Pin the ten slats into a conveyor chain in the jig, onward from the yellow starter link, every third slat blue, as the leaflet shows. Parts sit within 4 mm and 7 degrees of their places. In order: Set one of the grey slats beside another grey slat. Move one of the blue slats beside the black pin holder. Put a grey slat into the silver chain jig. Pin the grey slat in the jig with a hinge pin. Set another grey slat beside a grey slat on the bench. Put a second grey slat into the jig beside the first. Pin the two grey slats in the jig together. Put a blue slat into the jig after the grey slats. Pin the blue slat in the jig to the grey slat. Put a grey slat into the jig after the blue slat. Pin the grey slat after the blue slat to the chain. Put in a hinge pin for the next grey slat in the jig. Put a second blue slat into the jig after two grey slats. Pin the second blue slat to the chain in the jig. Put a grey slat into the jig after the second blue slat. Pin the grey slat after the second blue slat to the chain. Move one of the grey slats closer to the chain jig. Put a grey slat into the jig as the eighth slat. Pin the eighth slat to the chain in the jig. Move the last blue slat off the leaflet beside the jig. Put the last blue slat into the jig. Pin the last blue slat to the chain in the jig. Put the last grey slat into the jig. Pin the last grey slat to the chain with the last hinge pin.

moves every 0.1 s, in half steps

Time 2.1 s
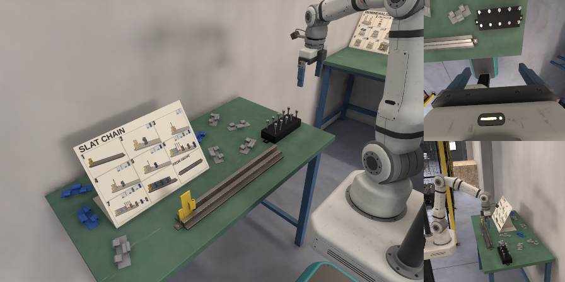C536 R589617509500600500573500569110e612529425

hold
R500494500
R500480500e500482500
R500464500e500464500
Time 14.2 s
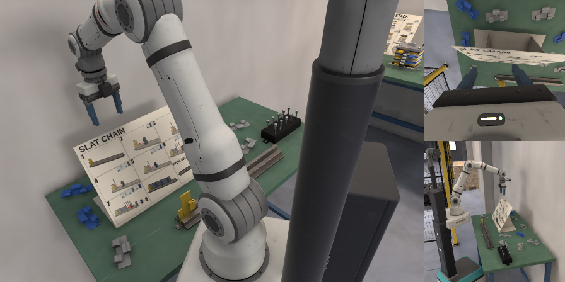C536 R413612450501600497565502576074e477522387

R420526588498562499460
R423526587498562501466
R423530585498562501500
R427542580498564499500
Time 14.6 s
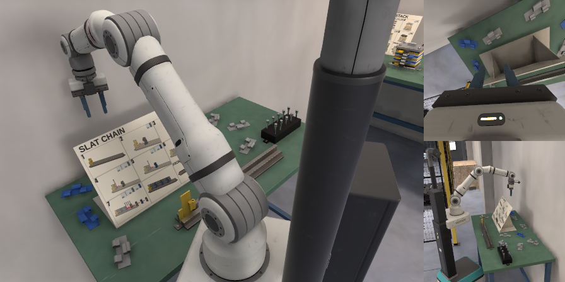C536 R397618468500600495592502539038e462538404

R436558570498564499500
R461584543498564499500
R485606519498564499500
R497616503499562502500
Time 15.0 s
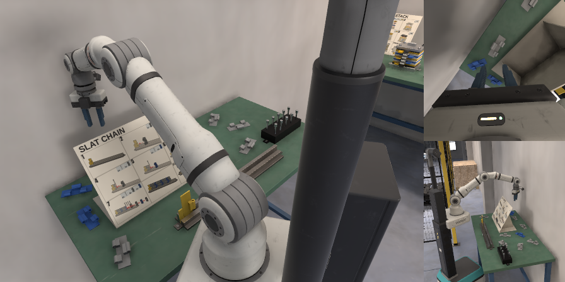C536 R390637476498600493600501493036e453554414

R500622500499560502500
R501624498498558499500
R500620500498556499500
R500606500498546499500
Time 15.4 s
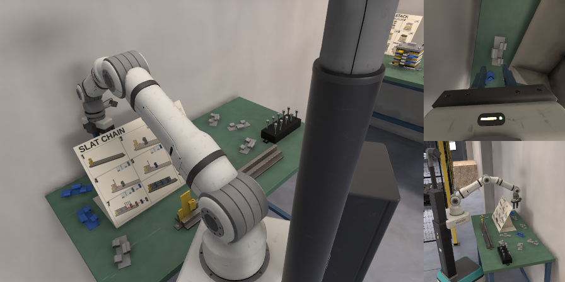C536 R389660476496600493590500456036e449563418

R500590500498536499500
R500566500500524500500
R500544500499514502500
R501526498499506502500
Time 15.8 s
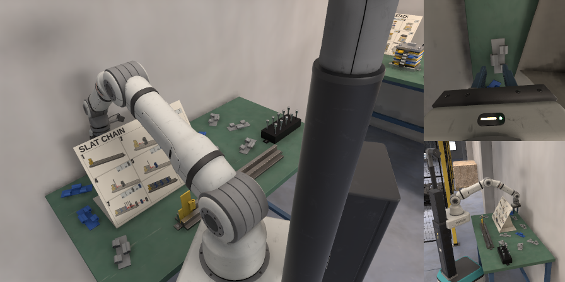C536 R389676476495600493579500439036e447570421

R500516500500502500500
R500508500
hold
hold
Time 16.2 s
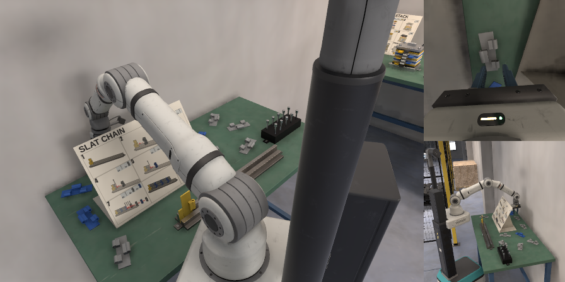C536 R389677476495600493579500439036e447572422

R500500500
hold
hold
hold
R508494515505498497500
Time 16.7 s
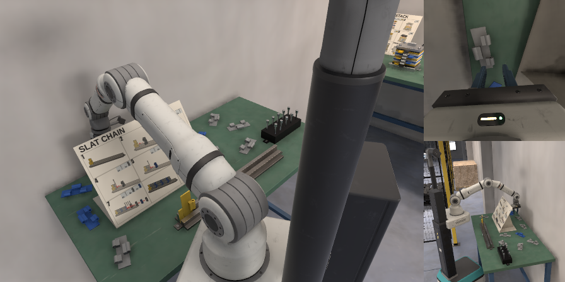C536 R389678476495600493579500439036e447572422

R514488533510496494500
R521482551513494491500
R526482559516494488500
R522494547515494490500
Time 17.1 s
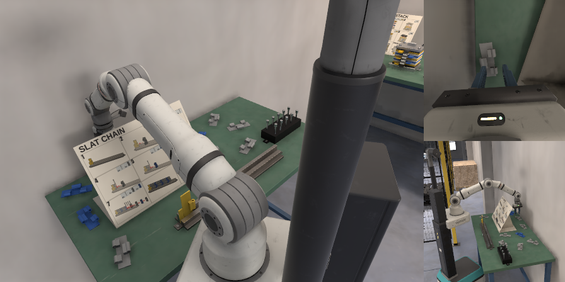C536 R393675485501600501581500442036e448573423

R513508530512496493500
R507514514507498496500
R503512505
hold
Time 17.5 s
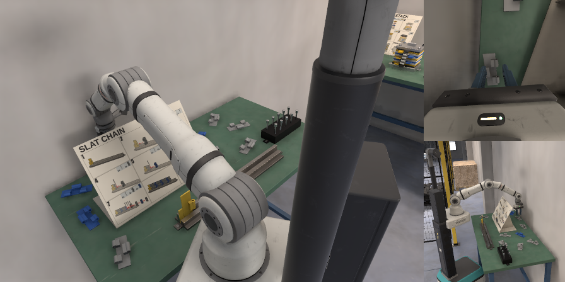C536 R395677490504600507583500444036e447575424

R501502498
hold
hold
R500500500
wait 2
R501516502500498500500
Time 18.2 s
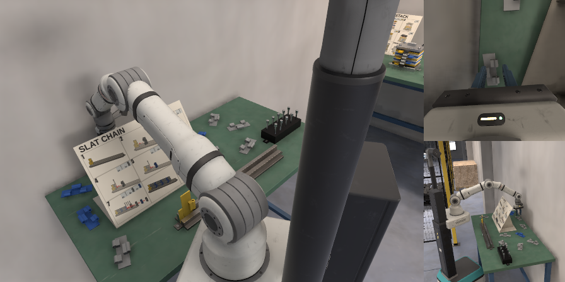C536 R395677490504600507583501444036e447575424

R501532504
R501542504
R501540504
R503536503498500499500
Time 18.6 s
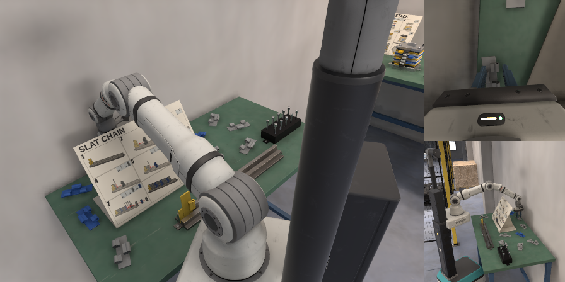C536 R395685490504600507583500444036e446581426

R503532503
R501524502500500500500
R500516500
hold
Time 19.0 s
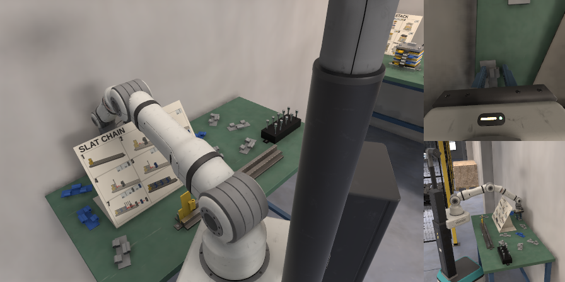C536 R396690491505600507583500444036e446585427

R500502500
R500500500500500500464
hold
hold
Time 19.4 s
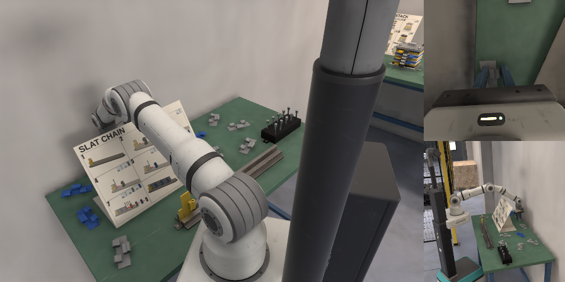C536 R396691491505600507583500444026e446585427

hold
hold
hold
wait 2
R500478500
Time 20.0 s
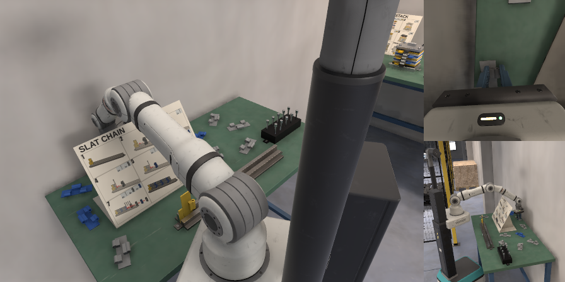C536 R396691491505600507583500444022e446585427

R502456499
R505432497
R510418494
R522398487
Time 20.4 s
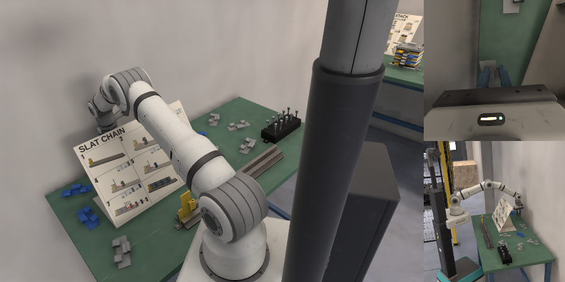C536 R397676490505600507583500444022e448576425

R536384481
R544378477
R546378475
R546378475
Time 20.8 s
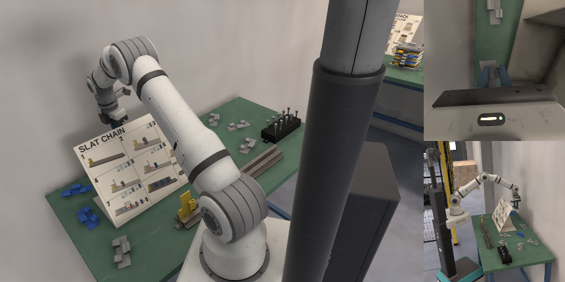C536 R406650485504600507583500444022e456555418

R549378474
R549378474
R550380474
R556382478
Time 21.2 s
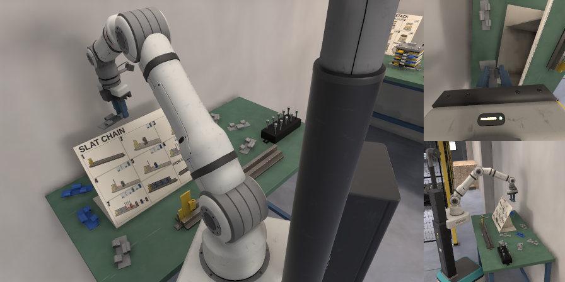C536 R416625480504600507583500444022e467538408

R563384482
R572390486500494500500
R581398493501488498500
R593406500499480498500
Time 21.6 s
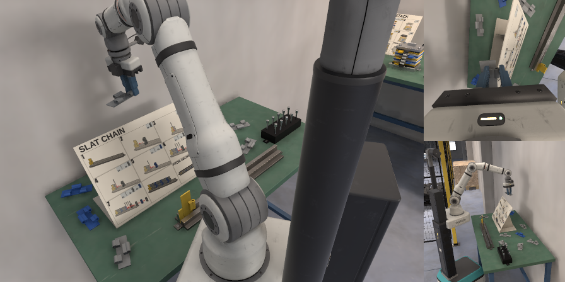C536 R432602477504600508586500450022e479526398

R602416507499476498500
R612432516500472500500
R618446522500470500500
R621460529501468498500
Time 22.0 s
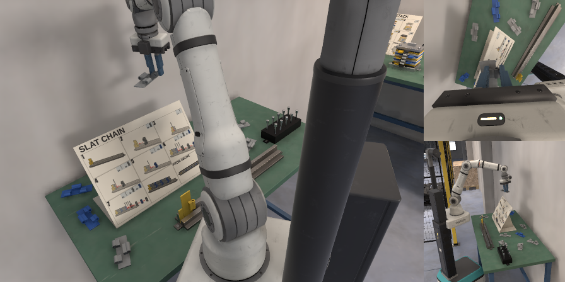C536 R456588481502600508595501469022e491520393

R622472533499468498500
R624486538499466498500
R625498542501466498500
R622512546500466500500
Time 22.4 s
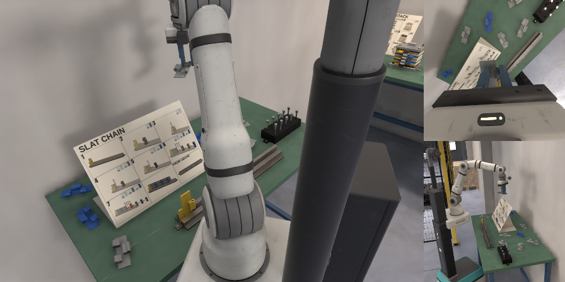C536 R482586489500600508600500494022e500519394

R617524548500464500500
R612542553501462498500
R601558554501462498500
R584578556501464498500
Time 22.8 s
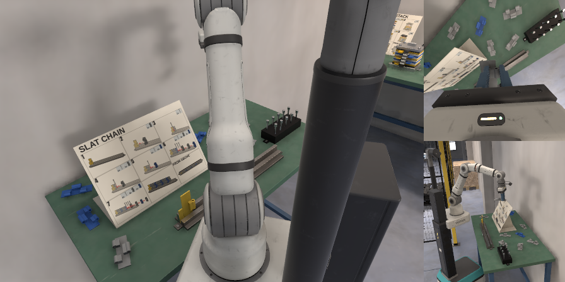C536 R502594499498600508598500518022e507523403

R566596555502464499500
R546608554502462499500
R528616549500462500500
R512622547500464500500
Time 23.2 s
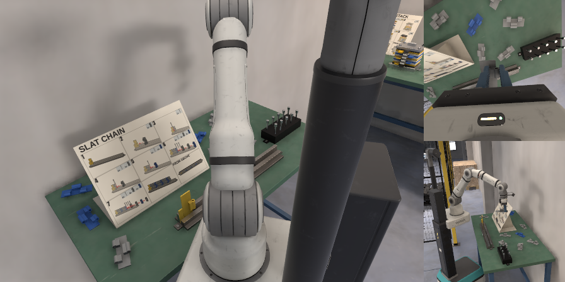C536 R514619512496600507588500547022e512533417

R498626545502464501500
R491626541502466499500
R488626538501466498500
R483626539500468500500
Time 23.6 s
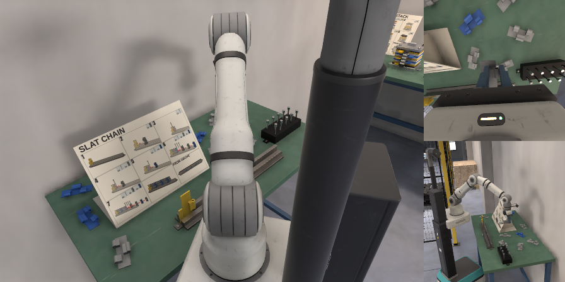C536 R513646520495600506574500568022e513547431

R481626540500468500500
R480624542502470501500
R480620542502472501500
R477606539502478501500
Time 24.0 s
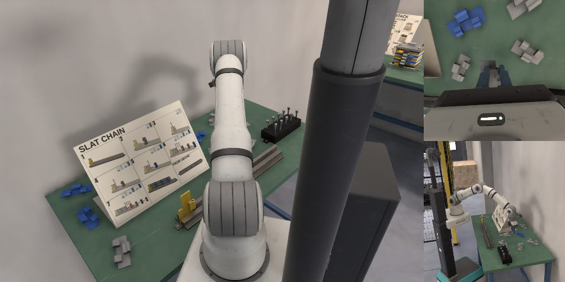C536 R509668528493600505560500580022e512566443

R476588537502482501500
R477562531500488500500
R480540521
R483526516
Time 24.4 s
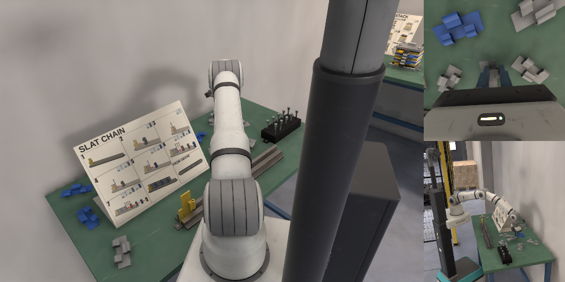C536 R504684535493600504552500586022e510582450

R486522513
R492522508502500501500
R498522501
R501518498
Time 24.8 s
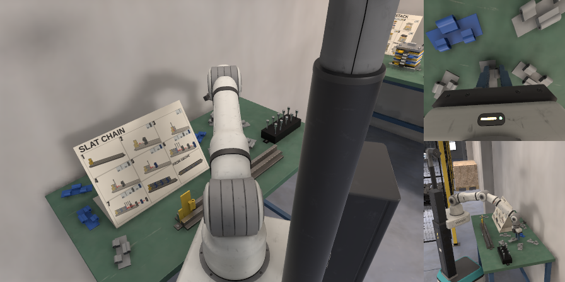C536 R503688536492600505552500586022e509587451

R500514500
R499510502
R500508500
hold
